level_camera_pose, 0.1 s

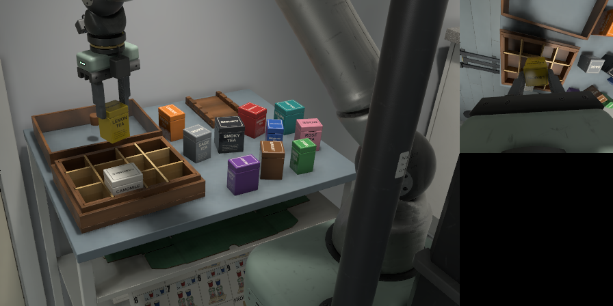R -213 445 931, 1 100 0, 67 0 74, 45. Base. Camera 620, 2 50 87, 100 -4 0
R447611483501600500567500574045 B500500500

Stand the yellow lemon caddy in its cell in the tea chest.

R436612480500600500577500564034
